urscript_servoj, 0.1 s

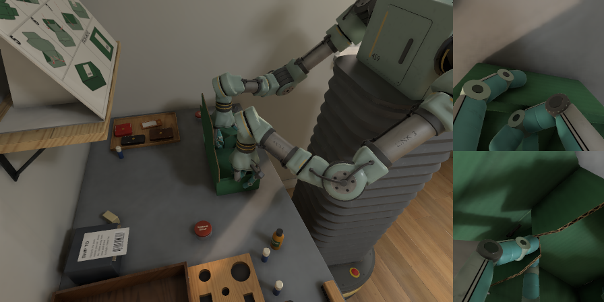R joints 37 12 -29 79 75 -125 -37, 543 -145 45, 6 11 -99, -32 94 8, 72, tips 0 5 141, 95 54 129, -13 12 146. L joints 42 10 -50 83 81 -132 -36, 505 71 48, 5 6 -100, 67 74 8, 31, tips 0 -23 87, 16 -3 147, -29 -13 148. Torso joints 496. Base. Camera 646 611 696, -12 -73 -67, -99 14 2
servoj([0.6396, 0.2167, -0.5147, 1.3857, 1.3145, -2.1841, -0.6457]) # right
rq_move(126) # right
set_thumb([0.000, 0.005, 0.141]) # right
set_index([0.095, 0.054, 0.129]) # right
set_middle([-0.013, 0.012, 0.146]) # right
servoj([0.7247, 0.1661, -0.8749, 1.4533, 1.4097, -2.2989, -0.6340]) # left
rq_move(199) # left
set_thumb([0.000, -0.023, 0.087]) # left
set_index([0.016, -0.003, 0.147]) # left
set_middle([-0.029, -0.013, 0.148]) # left
set_torso([0.496])
set_base([0.000, 0.000, 0.0000])

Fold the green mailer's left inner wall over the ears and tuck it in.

servoj([0.6313, 0.2188, -0.5178, 1.3925, 1.2917, -2.1658, -0.6567]) # right
set_thumb([0.000, 0.019, 0.130]) # right
set_index([0.094, 0.053, 0.130]) # right
set_middle([0.003, -0.004, 0.135]) # right
servoj([0.7142, 0.1723, -0.8687, 1.4426, 1.3918, -2.2707, -0.6627]) # left
rq_move(204) # left
set_thumb([0.000, -0.020, 0.097]) # left
set_index([0.012, -0.008, 0.147]) # left
set_middle([-0.030, -0.014, 0.148]) # left
set_base([0.000, 0.000, -0.0002])
